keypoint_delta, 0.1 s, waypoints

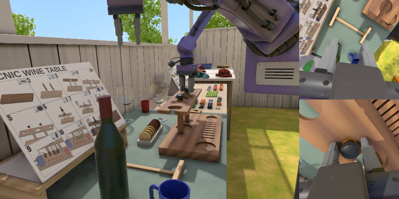R 174 190 957, 0 100 -1, 60 -1 -80, 44. L -59 -36 609, 0 98 21, 100 0 -2, 42. Base. Camera 1153, -1 24 97, 100 5 0

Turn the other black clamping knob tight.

R500499500481501475521501525 L500500500501500499501500500 B500500500
